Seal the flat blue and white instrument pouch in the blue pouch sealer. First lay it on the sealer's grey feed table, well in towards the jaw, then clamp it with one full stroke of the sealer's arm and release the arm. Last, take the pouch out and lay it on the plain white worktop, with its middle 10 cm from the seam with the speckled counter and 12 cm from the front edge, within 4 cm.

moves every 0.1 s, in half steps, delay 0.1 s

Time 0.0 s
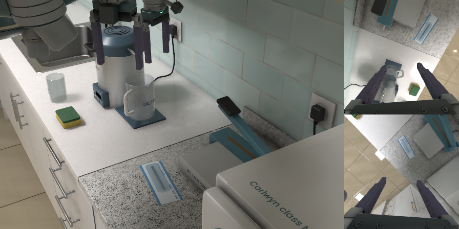C530 R468596466500600503596501470080e446544414 L484627548502600498445500416080e440562583

hold
R495502489500500502500
R487506471500500504500
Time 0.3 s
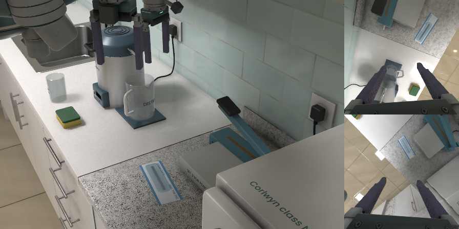C530 R468597466500600503596501470080e446544414 L484627548502600498445500416080e440562583

R475512455501502506500
R465514444501502508500
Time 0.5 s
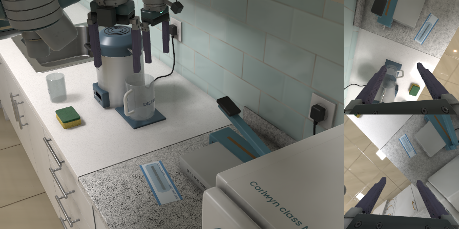C530 R466597462499600503595502470080e445544411 L484627548502600498445500416080e440562583

R466514445501502508500
R471510459501502506500
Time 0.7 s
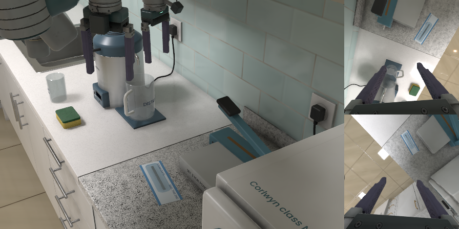C530 R463599456496600503595505470080e442546406 L484627548502600498445500416080e440562583

R481506476500500504500
hold
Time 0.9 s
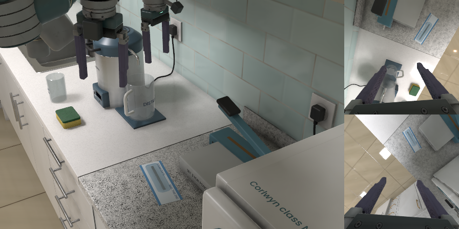C530 R460600452494600504595507469080e439547401 L484627548502600498445500416080e440562583

hold
R500500500
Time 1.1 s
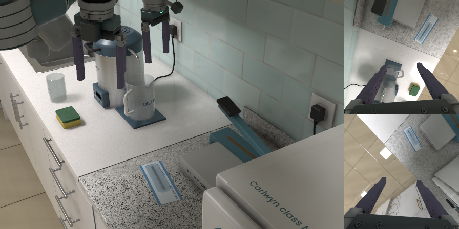C530 R459600452494600504595507469080e438547400 L484627548502600498445500416080e440562583

hold
R500502500 L500504500
R500510500e500510500 L500512500e500512500
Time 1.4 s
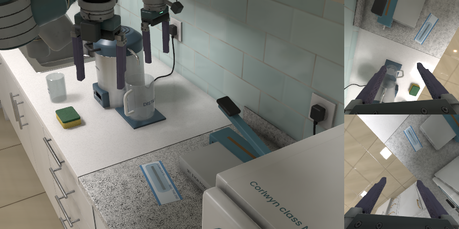C530 R459600451494600504595507469080e439547400 L484627548502600498445500416080e440562583

R500524500e500524500 L500522500e500524500
R500534500e500536500 L500534500e500536500
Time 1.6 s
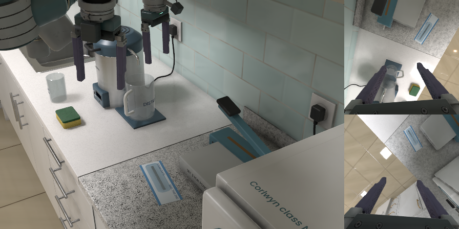C530 R459601452494600504595507469080e439548400 L484628548502600499445500416080e440563583

R500542500e500542500 L500542500e500540500
R500554500e500548498 L500554500e500546500
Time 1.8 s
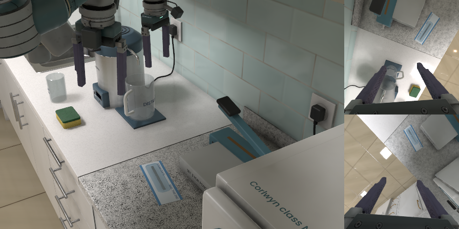C530 R459604451494600504595507469080e439551400 L484631548502600498445500416080e440567583

R500556500e500550498 L500554500e500548500
R500552500e500550500 L500552500e500550500
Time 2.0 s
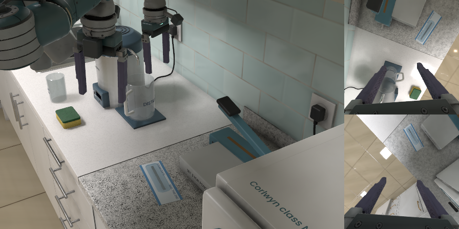C530 R459610452494600504595507469080e439556400 L484637548502600499445500416080e440571583

R500546500e500548500 L500546500e500548500
R500544500e500546500 L500544500e500546500
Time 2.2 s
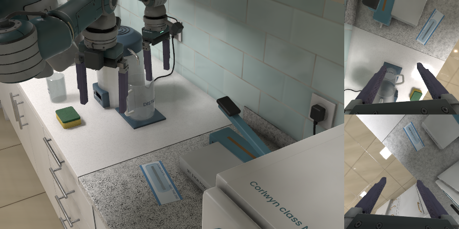C530 R459616452493600504595507469080e439562400 L484642548502600498445500416080e440577583

R500544500e500544500 L500544500e500544500
R500544500e500544500 L500544500e500544500
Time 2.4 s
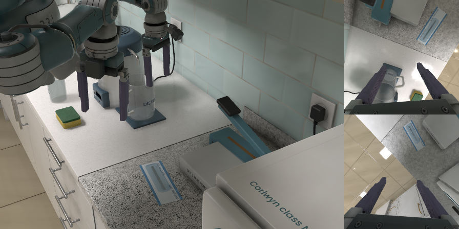C530 R459620452494600504595507469080e439566400 L484647548502600498445500416080e440582583

R500544500e500544500 L500544500e500544500
R500544500e500544500 L500544500e500544500
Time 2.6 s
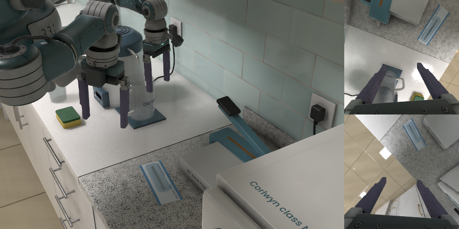C530 R459625452494600504595507469080e439571400 L484652548502600498445500416080e440586583

R500542500e500542500 L500542500e500542500
R500542500e500542500 L500542500e500542500
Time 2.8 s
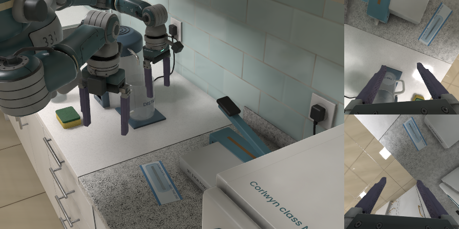C530 R459629452494600504595507469080e439576400 L484656548502600498445500416080e440591583

R500540500e500542500 L500540500e500542500
R500542500e500542500 L500542500e500544500
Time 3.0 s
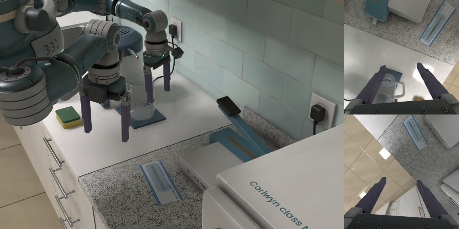C530 R459634452494600504595507469080e439580400 L484661548502600498445500416080e440595583

R500542500e500544500 L500542500e500544500
R500546500e500544500 L500546500e500544500
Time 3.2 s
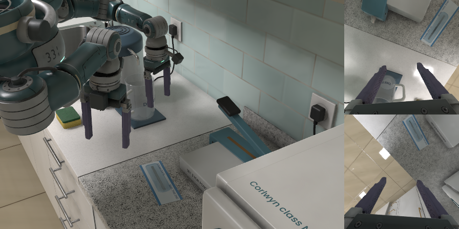C530 R459638452494600504595507469080e439584400 L484665548502600499445500416080e440600583

R502542500e500542500 L500542500e500542500
R500538500e500540500 L500538500e500540500
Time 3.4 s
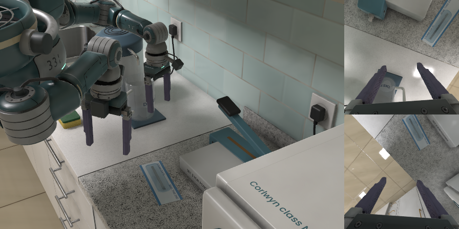C530 R459643452494600504595507469080e439589400 L484670548502600498445500416080e440604583

R500530500e500536500 L500530500e500536502
R500520500e500526500 L500520500e500526502
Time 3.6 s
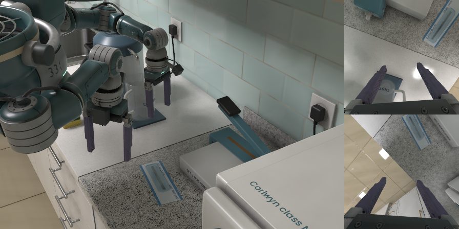C530 R460647452494600504595507469080e439593400 L484674548502600498445500416080e440609583

hold
hold
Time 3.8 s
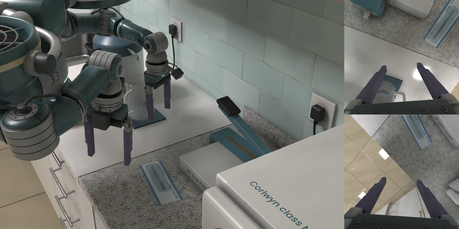C530 R459649451494600504595507469080e439596400 L484676548502600498445500416080e440612583

hold
hold
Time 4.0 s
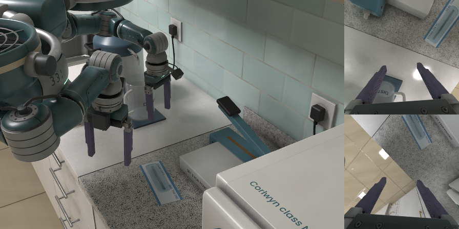C530 R460649451494600504595507469080e439596400 L484676548502600498445500416080e440612583

hold
hold
L497502494498502500500
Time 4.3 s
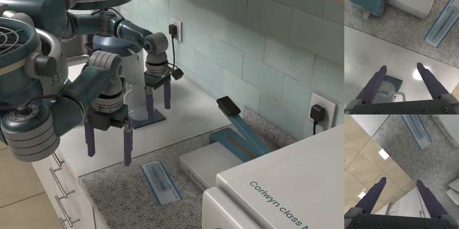C530 R460649451494600504595507469080e439596400 L484676548502600498445500416080e440612583

L494504483494508503500
L490508467486516504500
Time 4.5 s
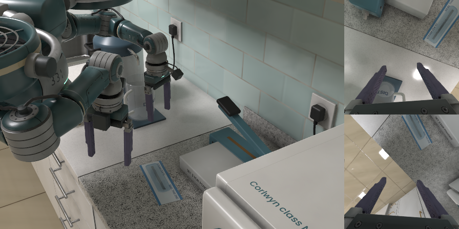C530 R460649451494600504595507469080e439596400 L484676547501600498445499417080e440612583

L484510451480524504500e502498500
L477510436474532505500e506492499
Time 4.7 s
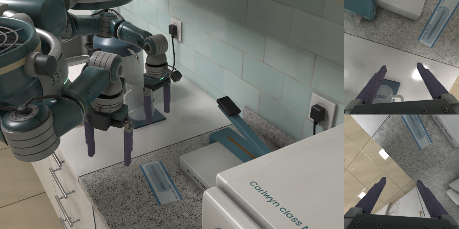C530 R460649451494600504595507469080e439596400 L483677543500600492439493421080e440613583

L471506423466536506500e508494497
L466504409460540504500e508496497
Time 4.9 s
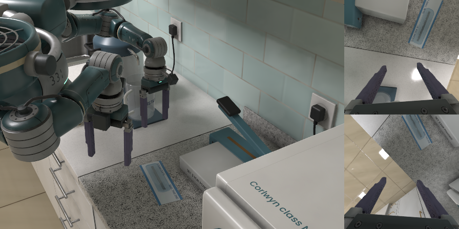C530 R460649452494600504595507469080e439596400 L480678536496598483430485430080e441612582

L461498404456540503500e508496497
L459490400452538501500e508496497
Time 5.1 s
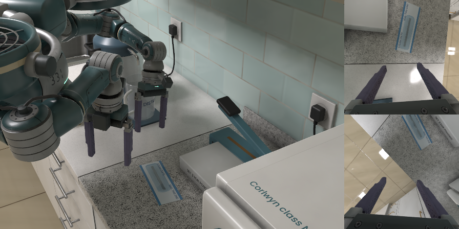C530 R460649452494600504595507469080e439596400 L476679526491595470421475444080e442612582

L459482400447536498500e508494497
L463476402445530494500e508494497
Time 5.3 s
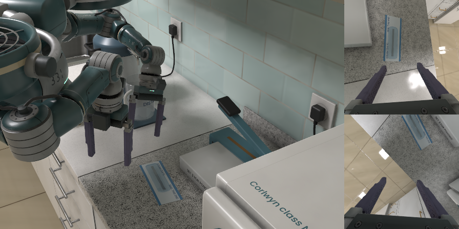C530 R460649452494600504595507469080e439596400 L472677516486588455415466460080e443611582

L472472411449522490500e508494497
L483470419450516487500e510492497
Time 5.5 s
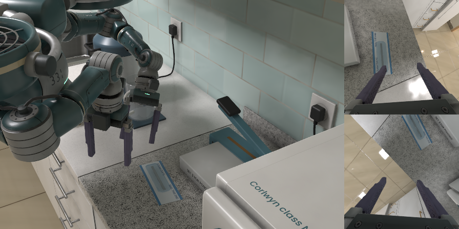C530 R460649452494600504595507469080e439596400 L469675506483579441411462476080e444611581

L494472432454508483500e508492497
L508476447462498480500e506488499
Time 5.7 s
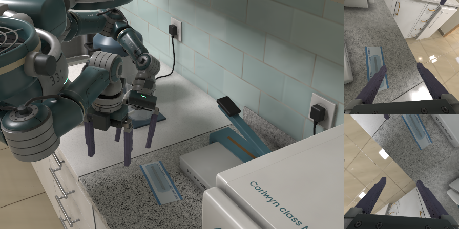C530 R460649451494600504595507469080e439597400 L467672498483568429408464487080e445610581

L518486462471492479500e506488499
L528496479479486478500e506486499
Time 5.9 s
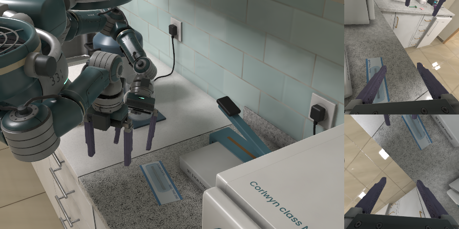C530 R460649451494600504595507469080e439597400 L468669493489560421405469489080e445609581

L533508492487482477500e504488500
L537516508498480478500e502490500
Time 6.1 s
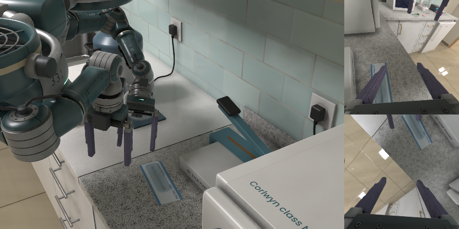C530 R460649451494600504595507469080e439597400 L471669491498555417404476486080e446608580

L536524518506482479500e502492500
L533530526510482483500e502488502
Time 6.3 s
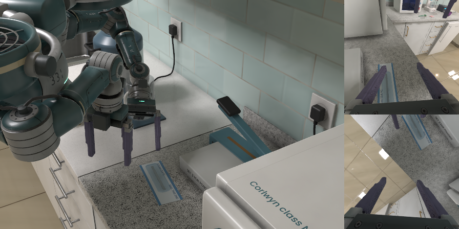C530 R460649451494600504595507469080e439596400 L475671492508555417404483479080e446606580

L528532531514484484500
L522532534517486488500
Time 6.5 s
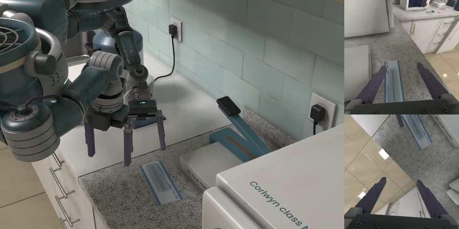C530 R460649452494600504595507469080e439597400 L479675495517557420404490472080e447606580

L518528532515488490500
L513522527511492493500
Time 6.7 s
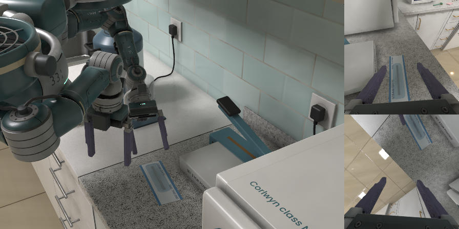C530 R460649451494600504595507469080e439597400 L481678499523561424406496468080e447605581

L508514517508494495500
L505508509
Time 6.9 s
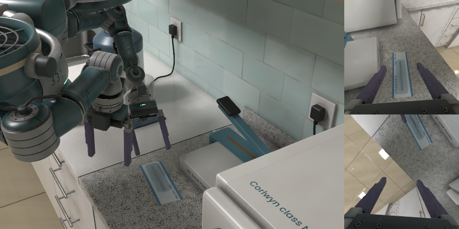C530 R460649451494600504595507469080e439597400 L482680501526563427406499465080e446604581

L500504504502500500500
hold
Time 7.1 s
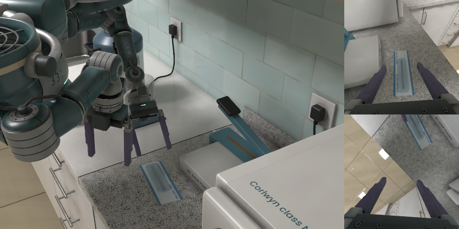C530 R460649451494600504595507469080e439597400 L482680502528564428407500464080e446604581

hold
hold
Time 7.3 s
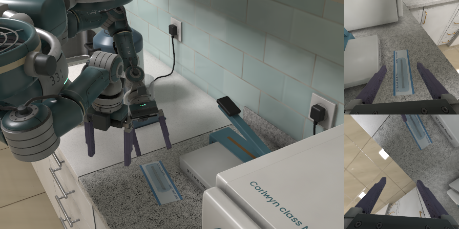C530 R460649451494600504595507469080e439597400 L482681502527564428407500464080e446604581

L505516489
L510536479
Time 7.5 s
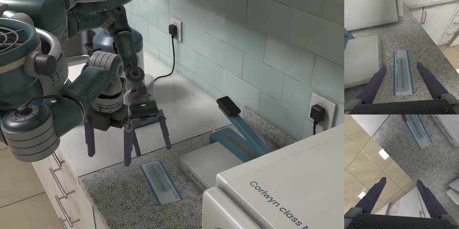C530 R460649452494600504595507469080e439597400 L482681502527564428407500464080e446604581

L513552468
L514558466500498500500
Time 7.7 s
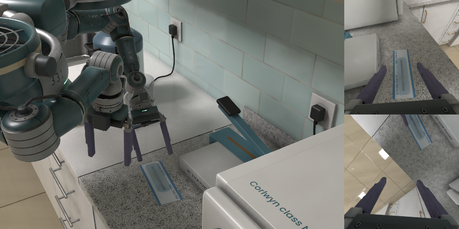C530 R460649451494600504595507469080e439597400 L483685499527564428406500465080e448608579

L513552474
L508540485
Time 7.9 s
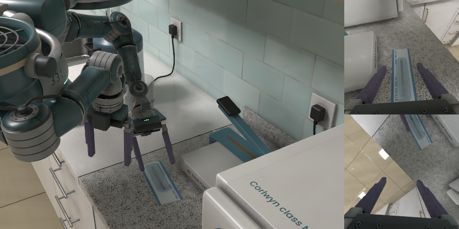C530 R460649451494600504595507469080e439597400 L485691496527564428407500464080e450613576

L503530494
L502528496
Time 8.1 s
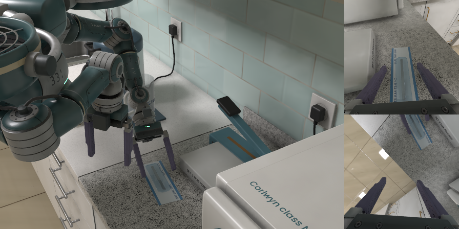C530 R460649452494600504595507469080e439596400 L486695494528564428407500464080e451618574

L500526498
L500524500
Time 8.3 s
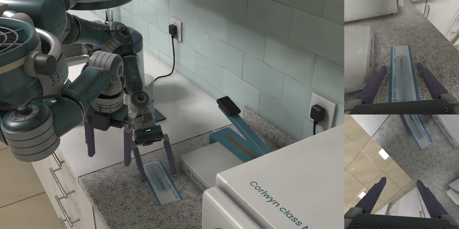C530 R460649451494600504595507469080e439596400 L486698494528564428407500464080e450620573

L500516502
hold
